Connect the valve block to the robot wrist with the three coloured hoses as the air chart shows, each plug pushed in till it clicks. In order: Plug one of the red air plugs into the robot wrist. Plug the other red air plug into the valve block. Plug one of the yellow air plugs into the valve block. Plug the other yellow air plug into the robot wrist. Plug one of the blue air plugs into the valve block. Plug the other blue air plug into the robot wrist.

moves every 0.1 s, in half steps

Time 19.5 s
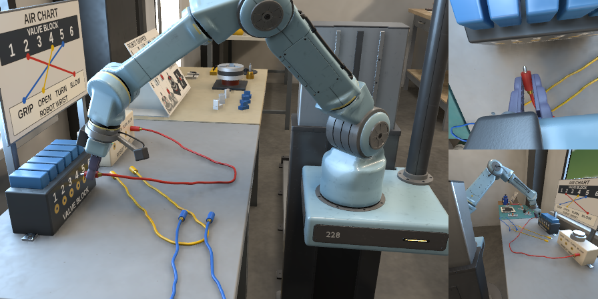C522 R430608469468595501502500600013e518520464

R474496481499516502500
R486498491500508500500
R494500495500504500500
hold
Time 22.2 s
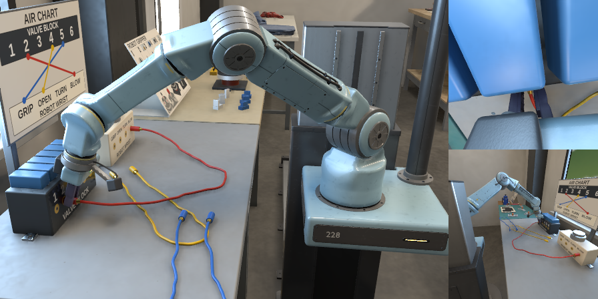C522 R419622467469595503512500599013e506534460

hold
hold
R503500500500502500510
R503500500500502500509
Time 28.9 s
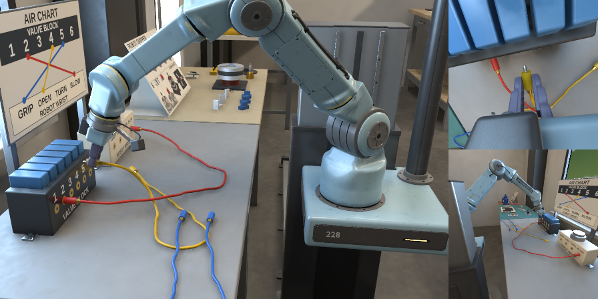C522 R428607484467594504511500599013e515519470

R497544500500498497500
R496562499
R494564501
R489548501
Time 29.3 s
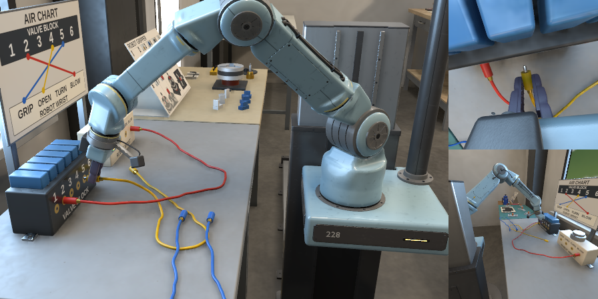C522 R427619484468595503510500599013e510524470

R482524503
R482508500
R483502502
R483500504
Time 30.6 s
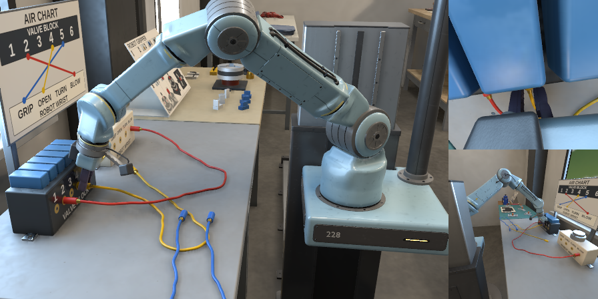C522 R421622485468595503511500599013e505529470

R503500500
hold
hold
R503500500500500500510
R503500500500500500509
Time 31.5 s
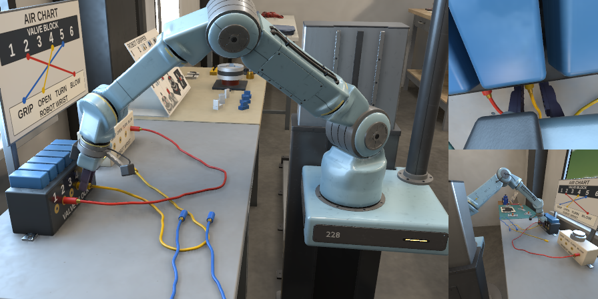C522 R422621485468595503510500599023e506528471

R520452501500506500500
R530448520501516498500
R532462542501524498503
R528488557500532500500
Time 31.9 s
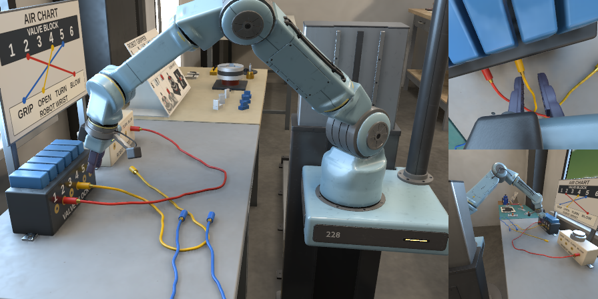C522 R427611489468595507521500598024e512522470

R526506566500536500504
R525512567500538500500
R526510568500540500500
R526512566498538499500
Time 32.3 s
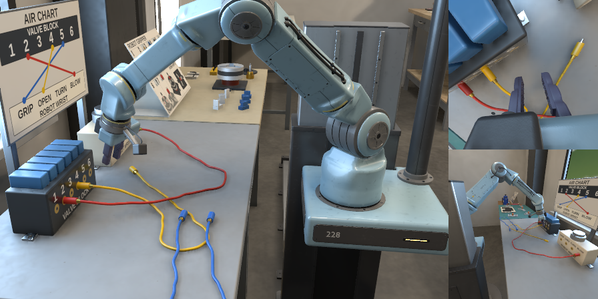C522 R432613502471595514544500590028e512522470

R526512566498538499504
R526512568500538500500
R526512566500538500500e484518494
R524514562500538500500e481522495
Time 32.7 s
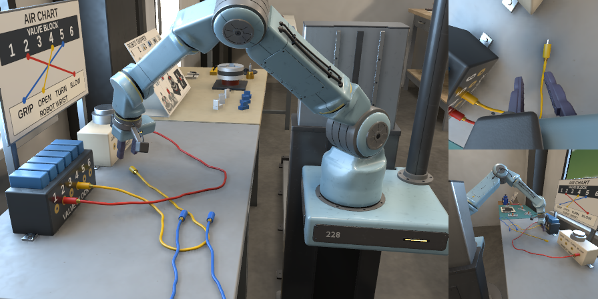C522 R438616518477595522570501571032e509525470

R520522548501532498500
R511530527501524498500
R505528509500514500503
R500514503500506500500
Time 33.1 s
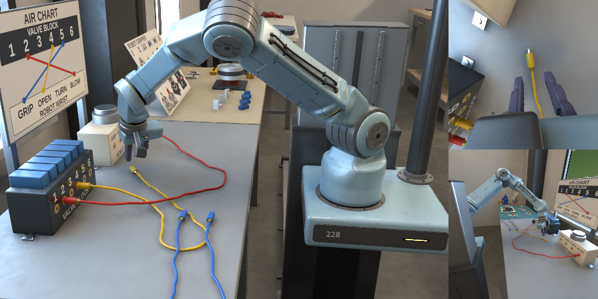C522 R441621525482595526582500557034e505530469

R502504501
hold
R500500500
hold
hold
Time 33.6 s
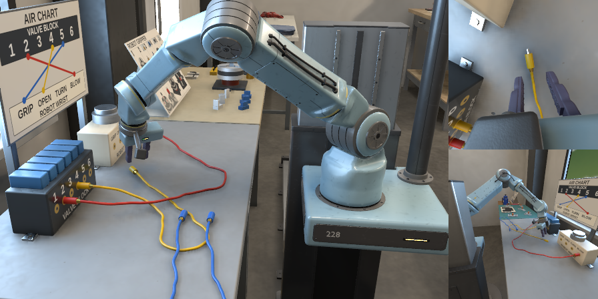C522 R441622525483595526583500556035e504530469

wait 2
R498512506500502500497
R496526515500502500494
R493538521500502500500
R493542521
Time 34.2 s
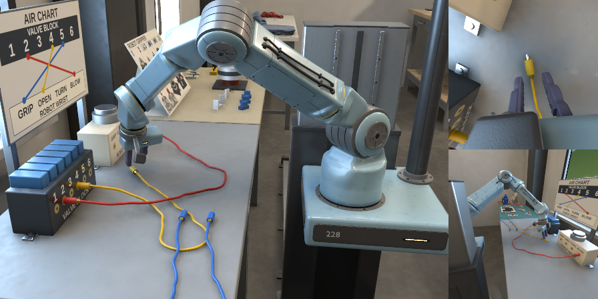C522 R440627528483595526584500555029e501533471

R496536517
R498524512
R501512506
R502504501500500500471
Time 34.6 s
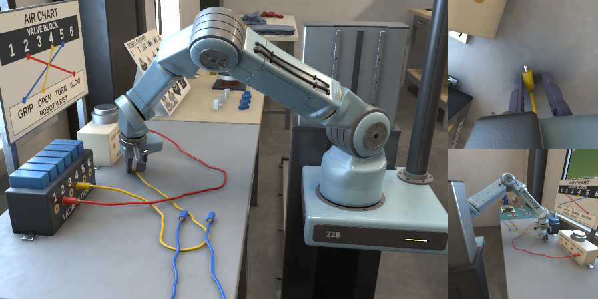C522 R439632531483595526584500555029e498536474

R500502500
R499502502
hold
hold
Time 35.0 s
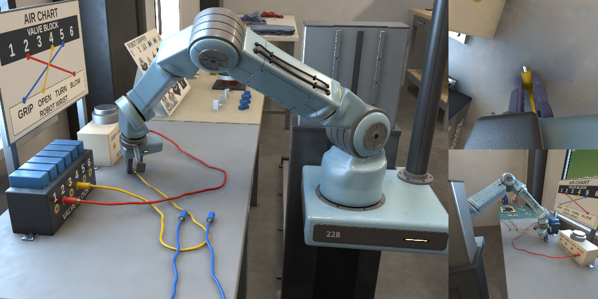C522 R439633531483595526584500555014e498536474

hold
hold
R500480500500496500500
R499458502500490500500
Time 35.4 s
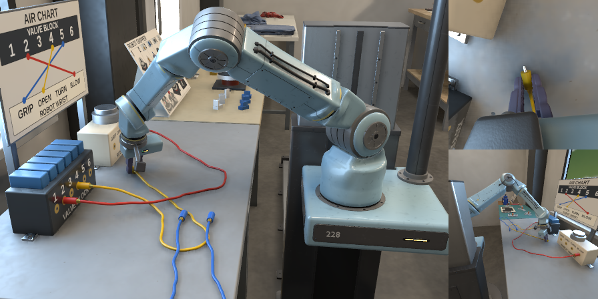C522 R439632531483595526583500555013e499535474

R500436510500482500500
R498428522500472500500
R497438532500468500500
R495458537500466500500
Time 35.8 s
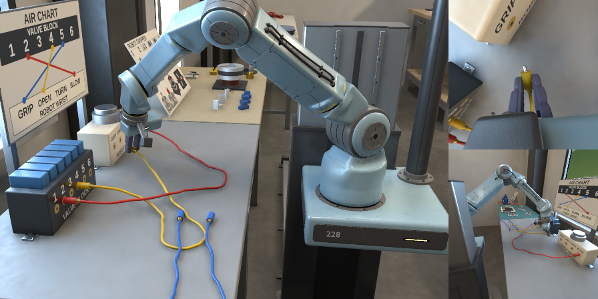C522 R439617535478595523571500570013e504525481

R494474542500464500500
R496480543500464500500
R498482543500464500500
R497482542500464500500
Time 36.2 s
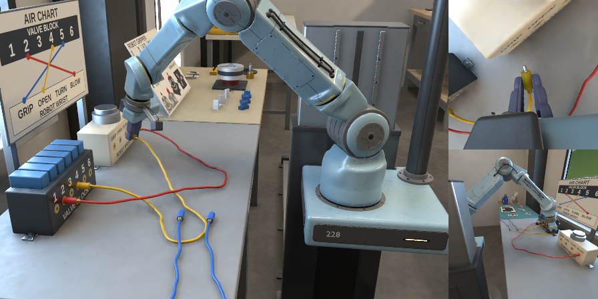C522 R438613544473595516549500587013e507519496

R496482543500466500500
R496482543500464500500
R497484542499466502500
R498484540499468502500
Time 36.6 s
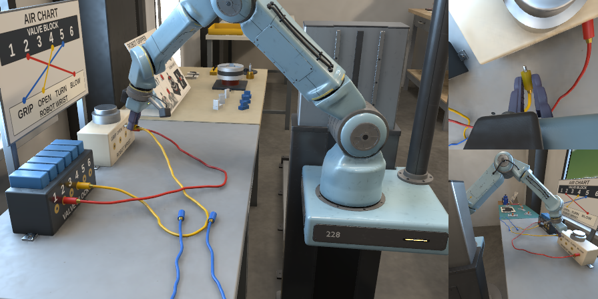C522 R437609553469595508525500597013e509517509

R497488532500474500500
R499492520500484500500
R500496510500492500500
hold
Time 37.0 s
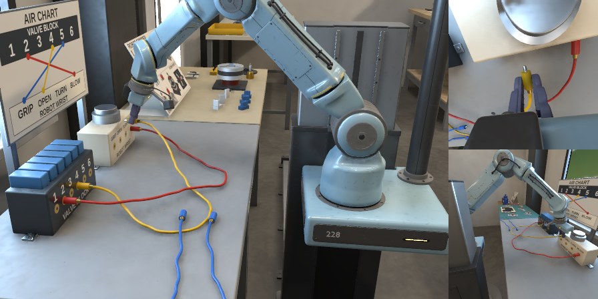C522 R436607558468595504512500599013e510517516

R499500502500498500500
R500500500
hold
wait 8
R500502500
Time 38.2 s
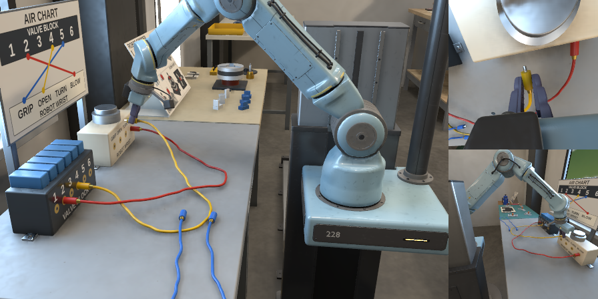C522 R436607558468595503511500599013e510517516

R500520500
R499542502
R496560502500500497500
R496564502
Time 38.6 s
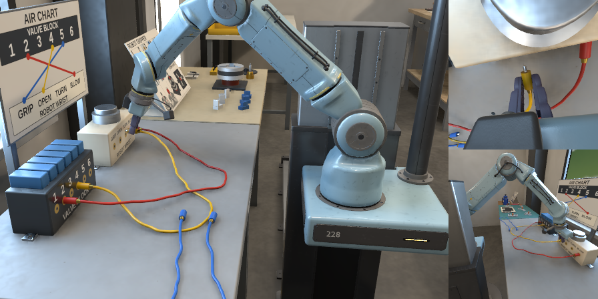C522 R436616558469595503511500599013e507520518

R489548501
R483528502
R480510502
R480504502
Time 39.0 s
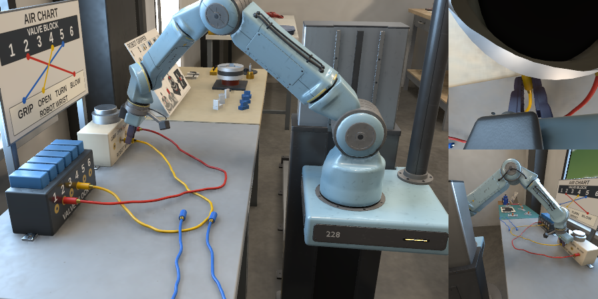C522 R433622558469595503511500599013e503525519

R482498503
R483500502
R480500502
R477500502
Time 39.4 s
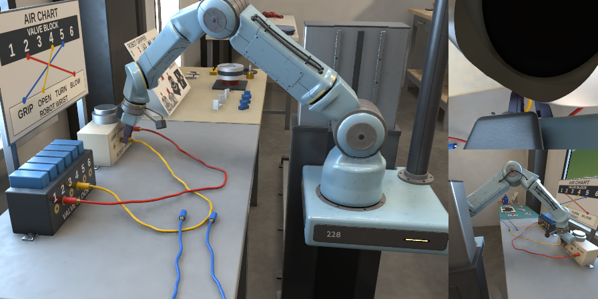C522 R430622559470595503511500599013e501527519

hold
hold
R494500501
R502500501
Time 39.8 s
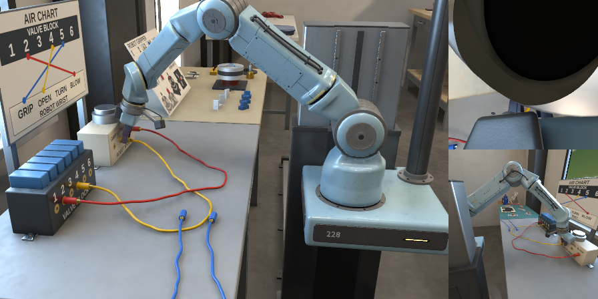C522 R430622559470595503511500599013e501528519

R503500500
hold
hold
R503500500500500500510
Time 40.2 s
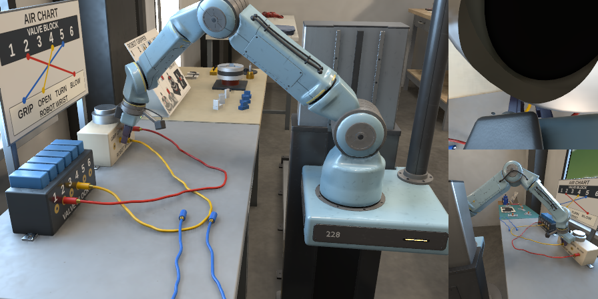C522 R430622559469595503511500599014e501527519

R503500500500500500509
hold
hold
R504488498
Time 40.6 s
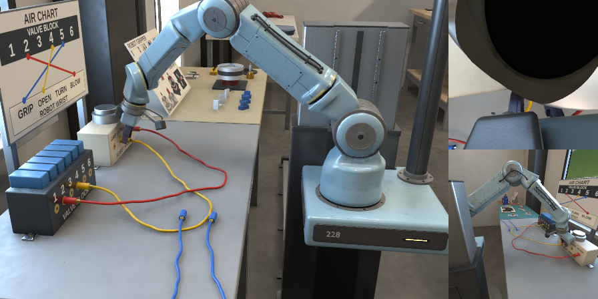C522 R430622559469595503511500599023e501527519

R511470496
R520452485500504500500
R528444469500512500500
R534456450500520500500
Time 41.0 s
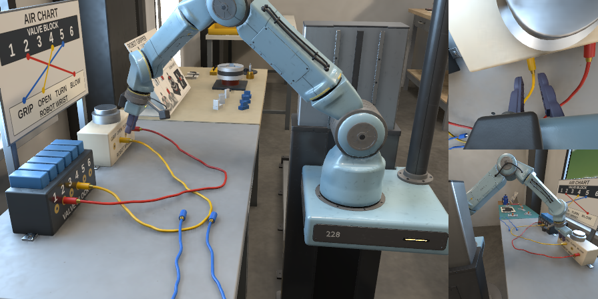C522 R435611554469595505517500599023e506520515

R535482433500530500500
R535502423500536500503
R533506419500536500500e515488406
R535506420500536500504
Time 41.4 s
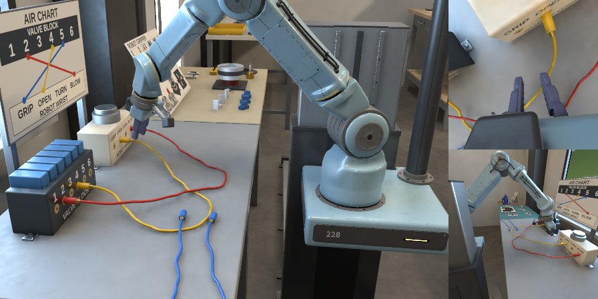C522 R443611538471595513542500591027e512514497

R533506419501536498500
R535508420500536500500
R533508419500536500500
R534506421500536500500
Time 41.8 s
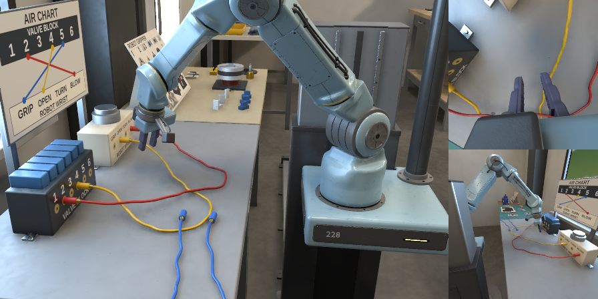C522 R450613523475595519562500578027e517514477

R533506419500536500500
R535508420500536500503
R536508418500536497500
R535506420498536499503
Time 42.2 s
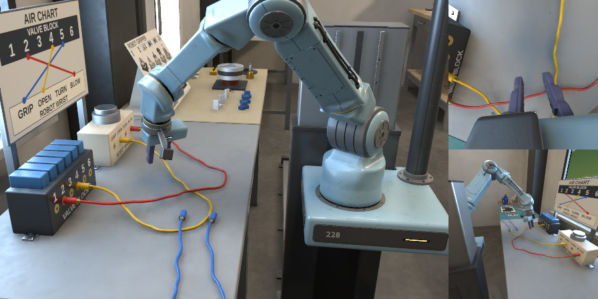C522 R459614504482595526583500556030e524519457

R535506417500536500500
R535506420500536500500
R535508420500536500500
R536508418500536500503
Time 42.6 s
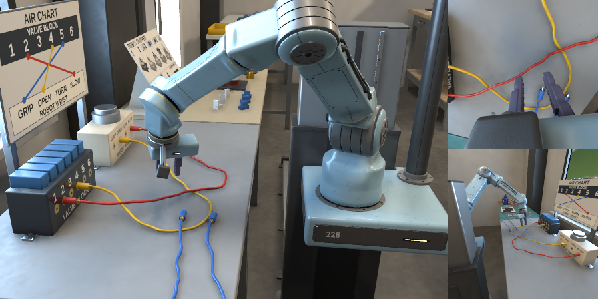C522 R467615486490595530595500531032e534526439

R535506417500536500500
R534508421500536500500
R533514426500534500500
R525522445498530499500
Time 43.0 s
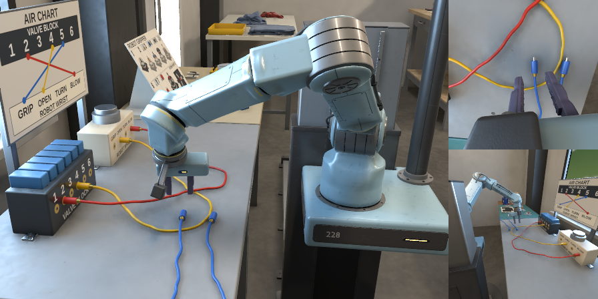C522 R475618470498595532600501505033e544535426

R513528472498522499500
R505526491500512500500
R503514497500506500500
hold
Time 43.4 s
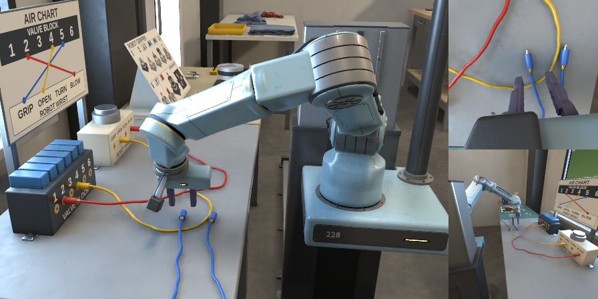C522 R476622467501595532600500496033e544540422

hold
R501514506
R503526513498502499496
R505538519e481524495
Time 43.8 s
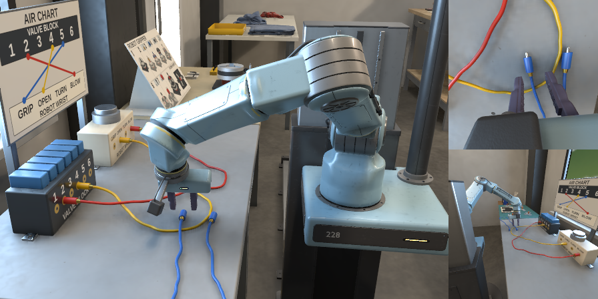C522 R476625469502595531600500495031e542541422

R508542522500504500494e481524495
R507538516e485518496
R507526511e491510498
R505512504e496506499
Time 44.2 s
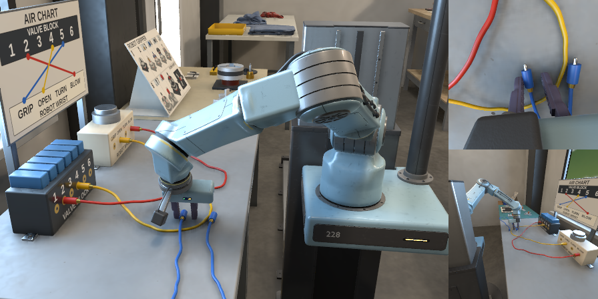C522 R478633472502595531600500494027e539545421

R502504501499500502473e500502500
R500502500
R500502500
hold
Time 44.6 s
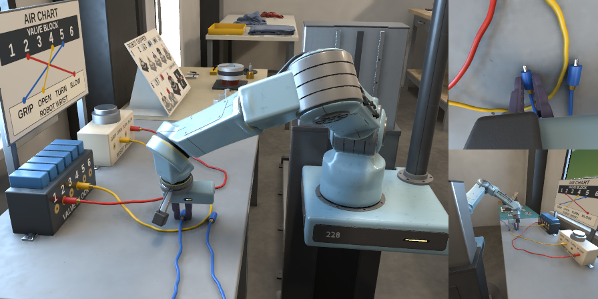C522 R478633472502595531600500494014e539545421

hold
R499480502500492500500
R495458503500484500500
R488438505500474500500
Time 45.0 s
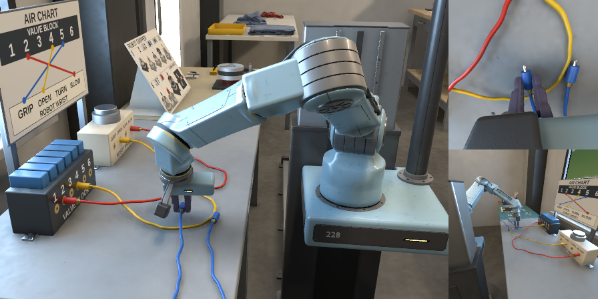C522 R477627473499595531600500502013e541541422

R478434508501466498500
R471446513500464500500
R465464518500464500500
R458478520500462500500
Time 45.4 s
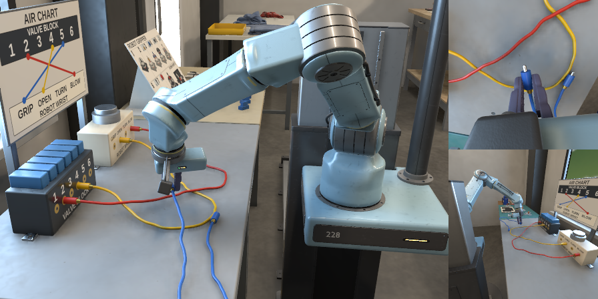C522 R470617476491595530596500529013e541531430

R454486522502462501500
R454490522502464501500
R455490520500464500500
R455488523500464500500
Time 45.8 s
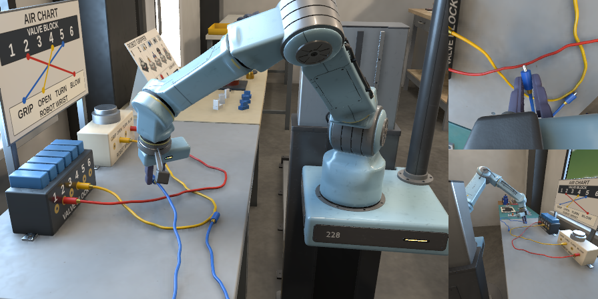C522 R460614480483595526584500554013e535526438

R455488523500464500500
R455490520500464500500
R455490520500462500500
R457488521500462500500
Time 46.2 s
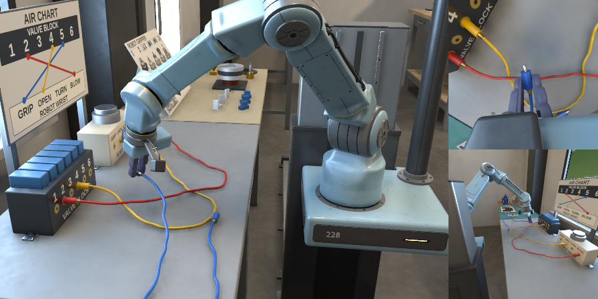C522 R450612484477595520566500576013e528521449

R457488521500464500500
R455490520500464500500
R455490520500464500500
R457490521499462502500
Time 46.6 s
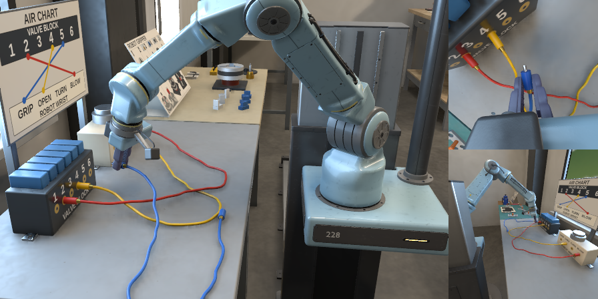C522 R441610488472595513542500591013e522518460

R457488521499462502500
R458488520502464501500
R459490518502466501500
R470494514500474500500
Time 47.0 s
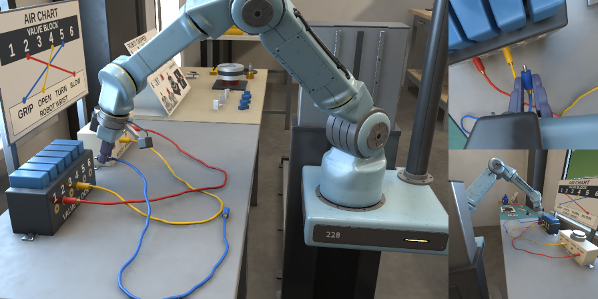C522 R432608492469595506517500599013e516517471

R480496512500484500500
R489498504500490500500
hold
hold
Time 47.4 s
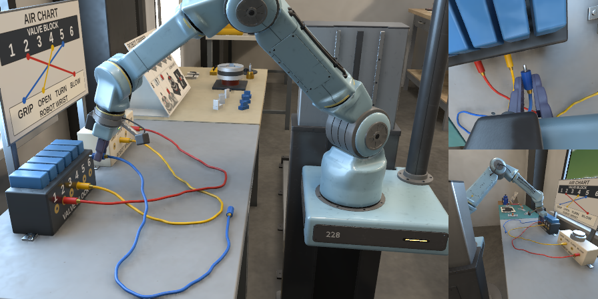C522 R429607493468595504511500599013e514518475

R500498500
hold
hold
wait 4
R498522499
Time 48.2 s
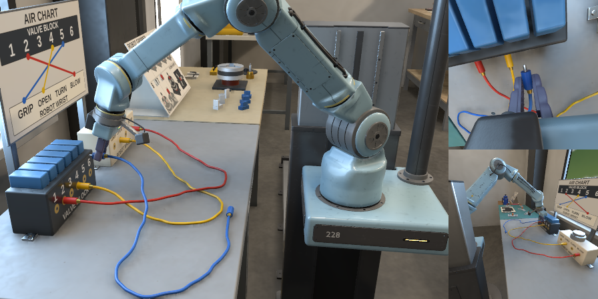C522 R429607493468595504511500599013e514518475

R497544500499498502500
R497562500
R496564502500500503500
R489548501
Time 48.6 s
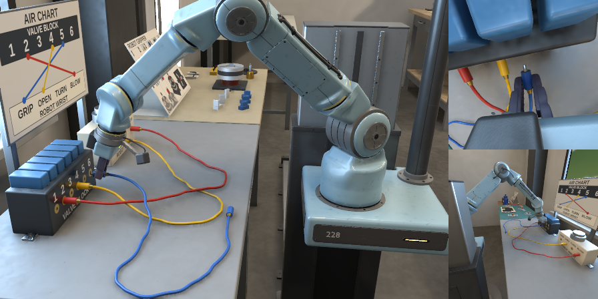C522 R428620493467594503511500599013e509522476

R483528502
R480510502
R480502502
R482498503
